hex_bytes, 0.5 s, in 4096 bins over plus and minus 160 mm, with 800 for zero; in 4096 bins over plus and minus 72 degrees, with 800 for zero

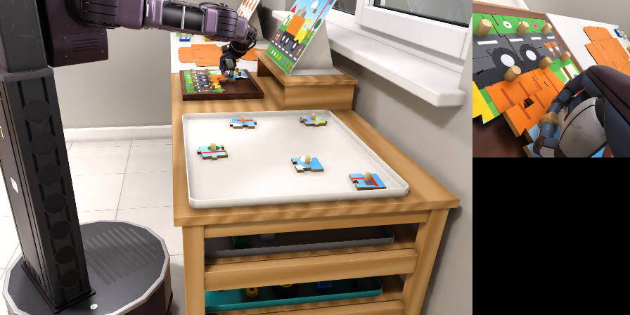R -27 386 1495, 0 100 6, -52 -5 85, 2, tips 16 28 90, 16 48 92, 5 37 54, -9 35 49, -18 35 44. Base. Camera 1161, 1 43 90, 100 -2 0

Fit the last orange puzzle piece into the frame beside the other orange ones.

80080083D7F77FC806FFF800800800800800800800800800800800800800800800800800800
